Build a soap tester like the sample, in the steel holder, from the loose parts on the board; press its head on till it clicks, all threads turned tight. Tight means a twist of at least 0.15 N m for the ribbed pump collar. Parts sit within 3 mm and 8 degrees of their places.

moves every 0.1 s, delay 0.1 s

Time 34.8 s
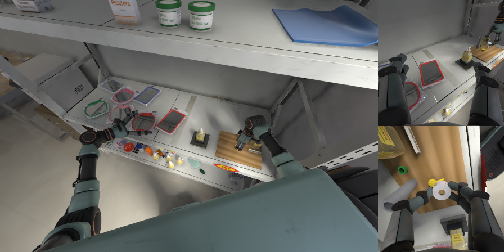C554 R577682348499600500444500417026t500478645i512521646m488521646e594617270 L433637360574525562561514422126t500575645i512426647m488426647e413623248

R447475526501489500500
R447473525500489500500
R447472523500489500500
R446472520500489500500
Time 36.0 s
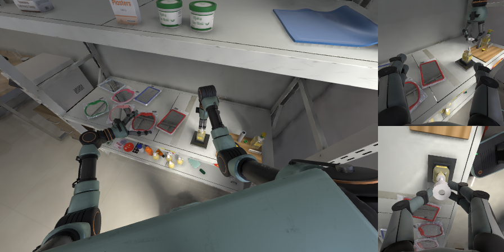C554 R518656371500600500486500401026t500478645i512521646m488521646e538616296 L433637360574525562561514422126t500575645i512426647m488426647e414623247

hold
hold
hold
hold
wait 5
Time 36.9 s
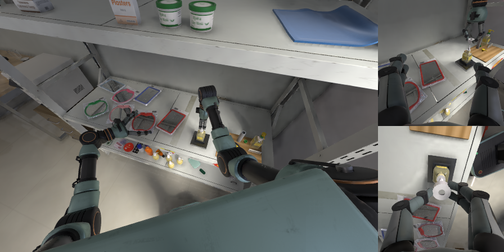C554 R518656371500600500486500401026t500478645i512521646m488521646e538617296 L433637360574525562561514422126t500575645i512426647m488426647e413623247

hold
R502500500
hold
R501499499
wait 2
R500509499499500499500
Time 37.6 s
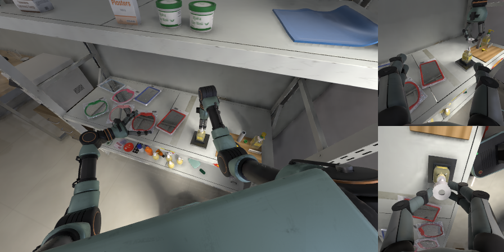C554 R518657372500600500486500401026t500478645i512521646m488521646e538617296 L433637360574525562561514422126t500575645i512426647m488426647e413623247

R499519500498500498500
R499525501499500498500
R500525500
R501520498
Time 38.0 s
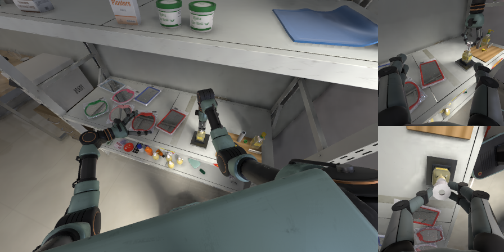C554 R518664372502600498486498401026t500478645i512521646m488521646e537616297 L433637360574525562561514422126t500575645i512426647m488426647e413623247

R501514498
R500510499
R500508499
R500504500
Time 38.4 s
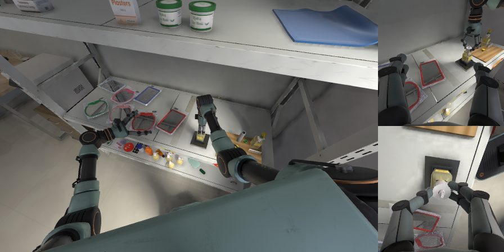C554 R518671372502600498485498401026t500478645i512521646m488521646e538617296 L433637360574525562561514422126t500575645i512426647m488426647e413623247

R501502499
hold
hold
R501502499500514500500
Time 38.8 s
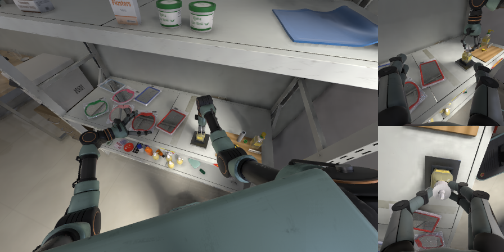C554 R518672372502600499485499401026t500478645i512521646m488521646e538617297 L433637360574525562561514422126t500575645i512426647m488426647e413623248

R501502499500530500500
R501502499500544500500
R501502499500552500500
R501502498500557500500
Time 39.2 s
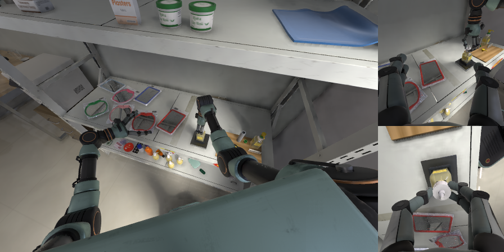C554 R518672372502600498457499410026t500478645i512521646m488521646e538617297 L433637360574525562561514422126t500575645i512426647m488426647e413623248

R501502498500557501500
R501502498500558501500
R501502498499558500500
R501502498499558500500
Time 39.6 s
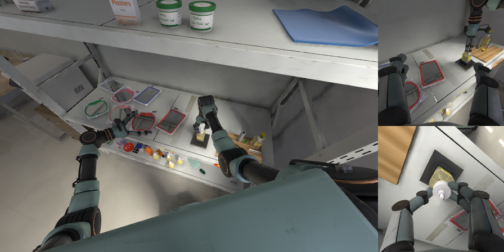C554 R518672372499600498402499482026t500478645i512521646m488521646e539617296 L433637360574525562561514422126t500575645i512426647m488426647e413623248

R500502499500558501500
R500502499500558501500i500491497
R500502498500558500500
R500502498500557500500
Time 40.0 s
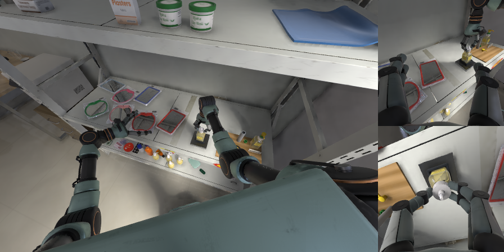C554 R518672372497600499423498564026t500478645i512521646m488521646e540618296 L433637360574525562561514422126t500575645i512426647m488426647e413623248

R500501499500557500500
R500501499500557500500
R500502499500557501500
R500501499501558501500
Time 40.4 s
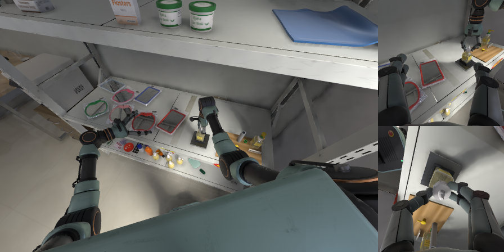C554 R518672372498600502497498600026t500478645i512521646m488521646e540619294 L433637360574525562561514422126t500575645i512426647m488426647e414623248

R501501499500557500500
R500501499500558500500
R500501500500558500500
R501501500500558500500
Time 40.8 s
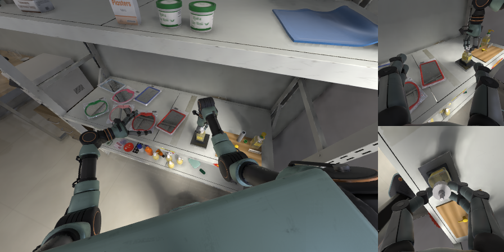C554 R518672372499600503566498575026t500478645i512521646m488521646e539619293 L433637360574525562561514422126t500575645i512426647m488426647e413623248

R501501499500558500500
R501501499500557500500
R501501500500557500500
R501501500500558500500
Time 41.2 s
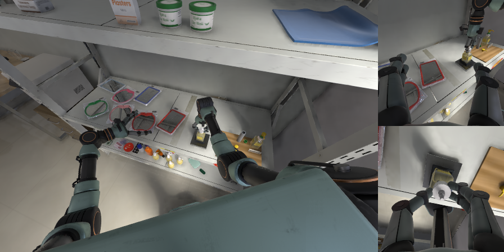C554 R517673372502600503599499488026t500478645i512521646m488521646e538618294 L433637360574525562561514422126t500575645i512426647m488426647e414623248

R501501500500556500500
R501501499500547500500
R502501499500537500500
R501501499500522500500
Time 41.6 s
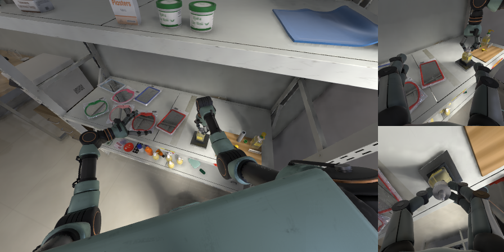C554 R517673372503600501566499425026t500478645i512521646m488521646e537618295 L433637360574525562561514422126t500575645i512426647m488426647e414623248

R501501499
hold
hold
Rt500505499i500496499m500496500
R501501499500498499500t500500501i500499500m500499500
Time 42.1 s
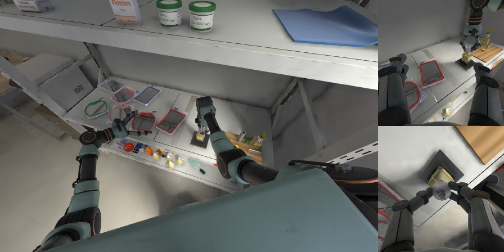C554 R517673372503600500545499410026t500478645i512521646m488521646e538617295 L433637360574525562561514422126t500575645i512426647m488426647e413623248

R501501499500496499500t500498500i500501500m500501500
R501501499500493500500t500497500i500503500m500503500
R501500499500483501500t500497499i500504500m500504500
R501499499500471501500i500503500
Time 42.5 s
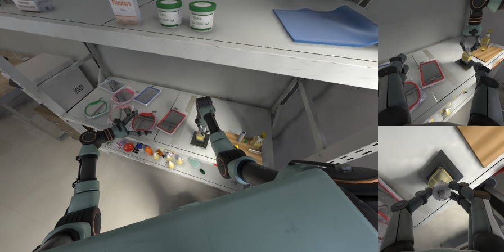C554 R518673372503600500553499415031t500475645i512523646m488523646e537617295 L433637360574525562561514422126t500575645i512426647m488426647e414623248

R501499498499459501500
R501499498499451501500i500501500
R501499499499447501500t500499501i500501500m500501500
R501499499499446501500i500501500m500501500
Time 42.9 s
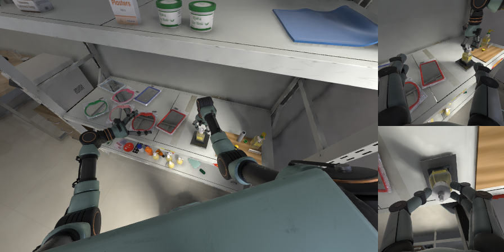C554 R518673372501600501594499465035t500473645i512526647m488526646e538618294 L433637360574525562561514422126t500575645i512426647m488426647e413623247

R501499499500446501500t500499501i500501500
R501499499500445501500m500501500
R500499499500446500500
R500499499500446500500
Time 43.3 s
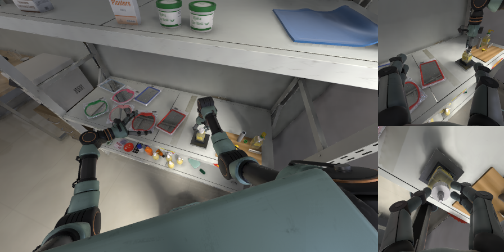C554 R518673372500600500590500544037t500472646i512526647m488526646e539618294 L433637360574525562561514422126t500575645i512426647m488426647e413623247

R500499498500446500500
R501499499500445500500
R501499499500446500500
R501499499500446500500
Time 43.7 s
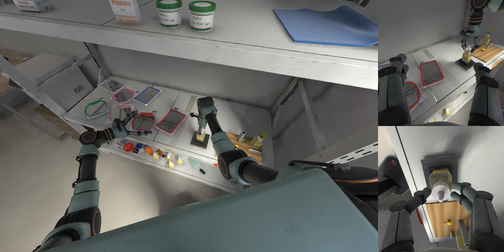C554 R518673372500600500538500593037t500472646i512526647m488527646e539618294 L433637360574525562561514422126t500575645i512426647m488426647e413623247

R501499499500447500500
R501499499500446500500
R501499499500446500500
R501499499500445500500
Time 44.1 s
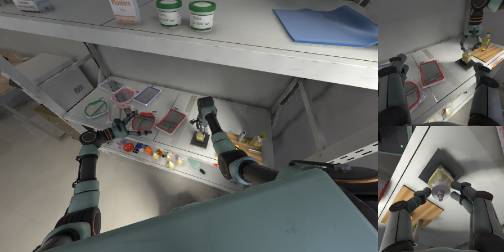C554 R518673372500600500459500591037t500472646i512527647m488527646e539618294 L433637360574525562561514422126t500575645i512426647m488426647e413623247

R501499499500446500500
R501499499500445500500
R500499499500446500500
R500499499500445500500
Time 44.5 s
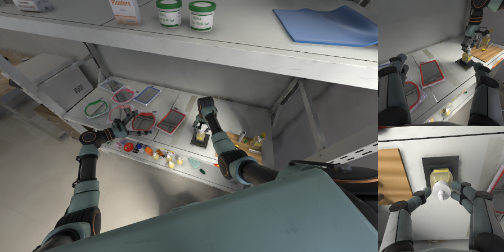C554 R518673372500600500405500532037t500472646i512527647m488527646e539618295 L433637360574525562561514422126t500575645i512426647m488426647e413623247

R500499500500445500500
R501499500500445500500
R501499499500445500500
R500499499500446500500
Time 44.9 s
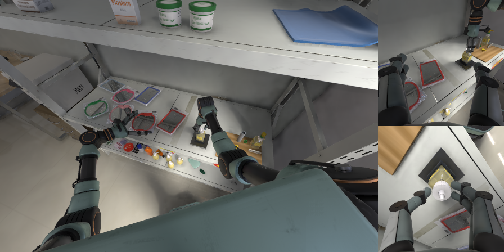C554 R518673372500600500412500452037t500472646i512527647m488527646e539618295 L433637360574525562561514422126t500575645i512426647m488426647e413623247

R500499499500445500500
R500499499501447500500
R500499499501456500500
R500499499500465500500
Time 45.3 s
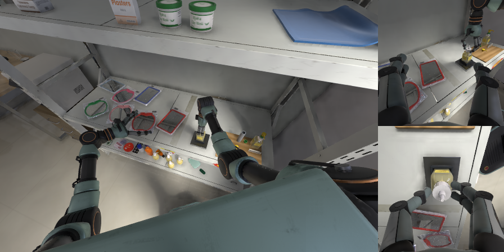C554 R518673372500600500483500401037t500472646i512527647m488527646e539618295 L433637360574525562561514422126t500575645i512426647m488426647e413623247

R501499499500481500500
R501499499500494500500
R501499499500499500500
hold
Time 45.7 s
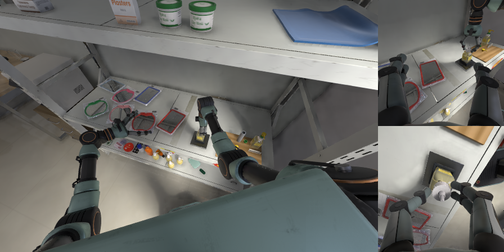C554 R518673372500600500508500400037t500472646i512527647m488527646e539618295 L433637360574525562561514422126t500575645i512426647m488426647e413623247

Rt500505500i500496500m500496500
R500499499500501500500i500495500
R500499499500502500500t500505500i500495500m500496500
R500499499500503500500t500505500i500495500m500496500
R501499499500503500500t500501500i500498500m500495500
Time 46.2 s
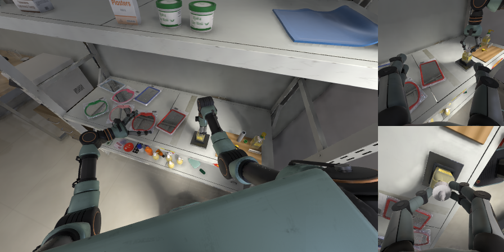C554 R518673372500600500506500400030t500476646i512523647m488524646e539618295 L433637360574525562561514422126t500575645i512426647m488426647e413623247

R501499499500504500500t500502499m500499500
R501499499500507500500t500506498i500496499m500497499
R501499499500517500500t500511496i500493498m500495498
R501499499500529500500t500512496i500491497m500492497
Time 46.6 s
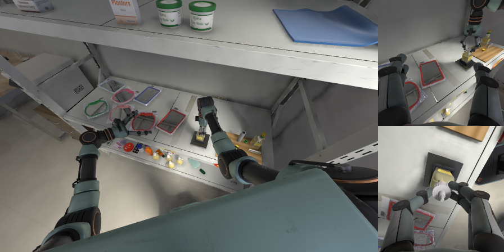C554 R518673372500600500501500400029t500477646i512522647m488523647e539618295 L433637360574525562561514422126t500575645i512426647m488426647e413623247

R501499499501541500500
R500499499501550500500i500491497m500492498
R500499499500554500500
R501499499500555501500
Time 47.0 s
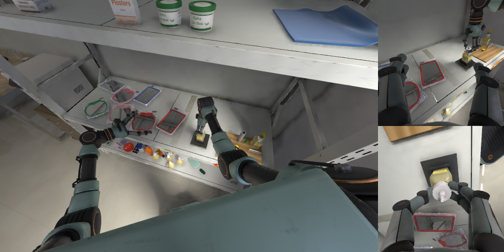C554 R518673372500600500454501411026t500478645i512521646m488522646e539618294 L433637360574525562561514422126t500575645i512426647m488426647e413623247

R501499499500554500500
R501499499500555500500
R500499499500554500500
R500499498501553500500
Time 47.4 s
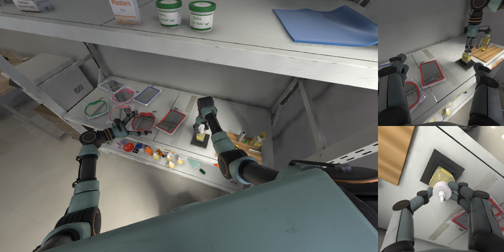C554 R518673372500600500401500485026t500478645i512521646m488522646e539618295 L433637360574525562561514422126t500575645i512426647m488426647e413623247

R500499498501554500500
R501499499500553500500
R501499499500553501500
R500499499500554501500
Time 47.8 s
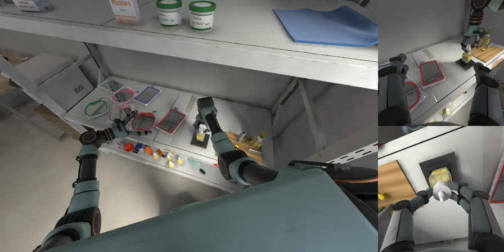C554 R518673372500600500415500553026t500478645i512521646m488522646e539618294 L433637360574525562561514422126t500575645i512426647m488426647e413623247

R500500499500555500500
R500499499500555500500
R500499499500554500500
R501499499500554500500
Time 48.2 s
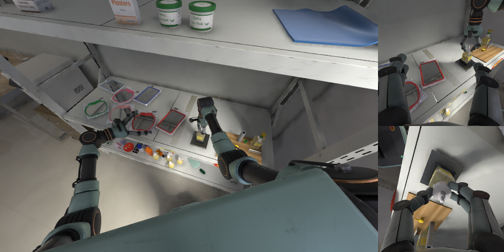C554 R518673372500600500491500600026t500478645i512521646m488522646e539618295 L433637360574525562561514422126t500575645i512426647m488426647e413623247

R501499499501555500500
R500499499501555500500
R500499499500553500500
R501499500500555500500
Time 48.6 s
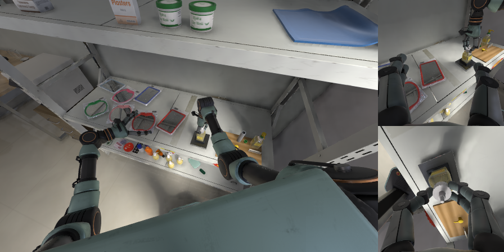C554 R518674371500600500566500575026t500478645i512521646m488522646e539618294 L433637360574525562561514422126t500575645i512426647m488426647e413623247

R501499500500555500500
R501499500500554500500
R501499499501553500500
R500499499501554500500
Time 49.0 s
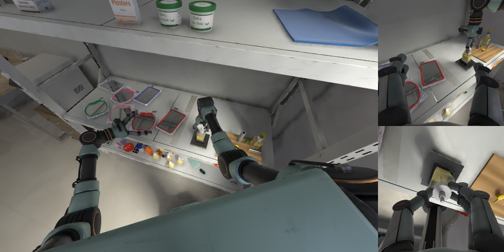C554 R518674372500600500599500512026t500478645i512521646m488522646e539618295 L433637360574525562561514422126t500575645i512426647m488426647e413623247

R500500499500554500500
R501499499500552500500
R501499499500545500500
R501499499500536500500
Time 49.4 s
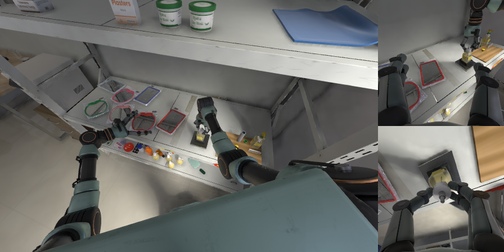C554 R518674372500600500571500430026t500478645i512521646m488522646e539618295 L433637360574525562561514422126t500575645i512426647m488426647e413623247

R501499499500520500500
hold
hold
hold
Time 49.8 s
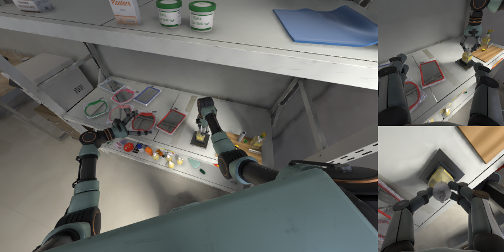C554 R518674372500600500543500410026t500478645i512521646m488522646e539618295 L433637360574525562561514422126t500575645i512426647m488426647e413623247

R500499499500499500500t500505499i500496499m500496499
R500499499500497500500t500499500i500499500m500499500
R500499499500496500500t500498500i500502500m500502500
R501499499500493500500t500498500i500503500m500503500
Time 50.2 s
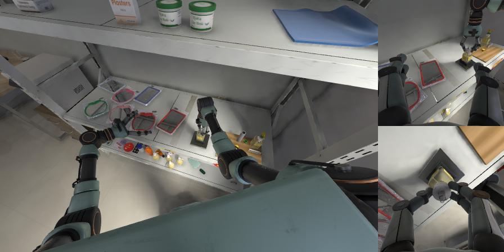C554 R518674372500600500546500411028t500477646i512522647m488522646e539618295 L433637360574525562561514422126t500575645i512426647m488426647e413623247

R501499499500483500500t500497500i500504500m500504500
R500499499500471500500m500504500
R500499499500459500500m500502500
R500499499500450500500t500498500i500502500
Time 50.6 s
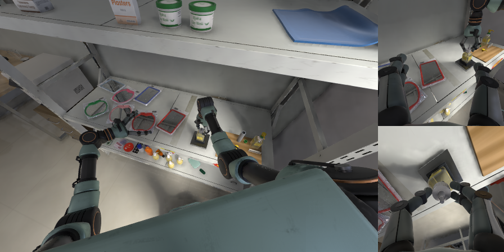C554 R518674372500600500573500431035t500474646i512525647m488526647e539618295 L433637360574525562561514422126t500575645i512426647m488426647e413623247

R501499499500447500500
R501499499500445500500
R501499498500446501500
R500499498500446501500
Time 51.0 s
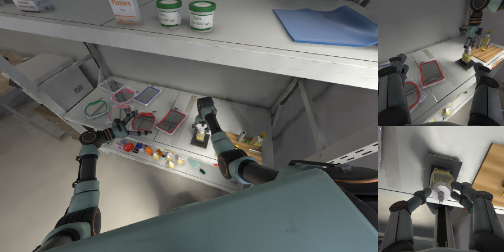C554 R518674372500600500600500505037t500472646i512527647m488527647e538618295 L433637360574525562561514422126t500575645i512426647m488426647e413623247

R501499499500446500500
R500499499500445500500
R500499499500446500500
R501499499500447500500
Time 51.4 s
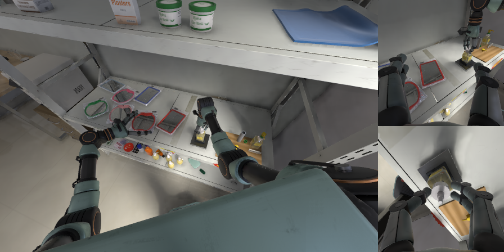C554 R518674372500600500571500570038t500472646i512527647m488527647e539618295 L433637360574525562561514422126t500575645i512426647m488426647e413623247

R501499499500446500500
R501499499500445500500
R501499499500445500500
R501499499500447500500
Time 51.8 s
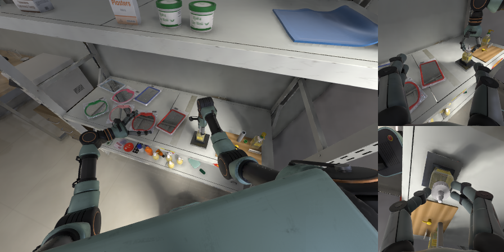C554 R518674372500600500487500599038t500472646i512527647m488527647e539618295 L433637360574525562561514422126t500575645i512426647m488426647e413623247

R501499499500446500500
R501499499500446500500
R501499499500447500500
R501499499500446500500
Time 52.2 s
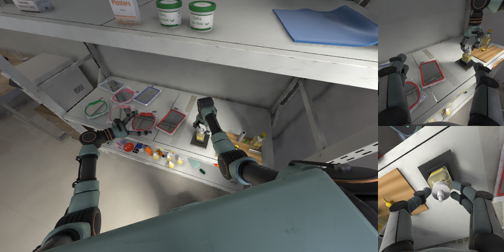C554 R518674372500600500419500559038t500472646i512527647m488527647e539618294 L433637360574525562561514422126t500575645i512426647m488426647e413623247

R501499499500445500500
R500499500500446500500
R500499500500447500500
R500499499500446500500
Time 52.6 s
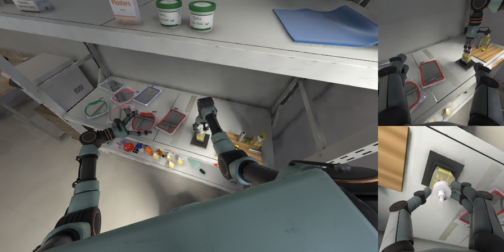C554 R518674372500600500400500490038t500472646i512527647m488527647e539618294 L433637360574525562561514422126t500575645i512426647m488426647e413623247

R500499499500445500500
R500499499500446500500
R500498499500445500500
R501499499500448500500
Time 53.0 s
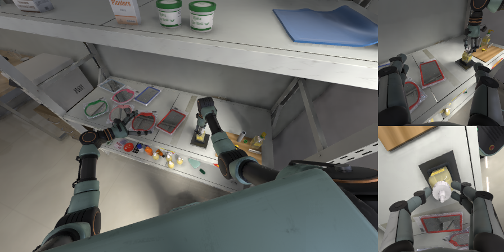C554 R518674372500600500449500414038t500472646i512527647m488527647e539618295 L433637360574525562561514422126t500575645i512426647m488426647e413623247

R501499499500456500500
R500499499500465500500
R500499499500481500500
R501499499500494500500
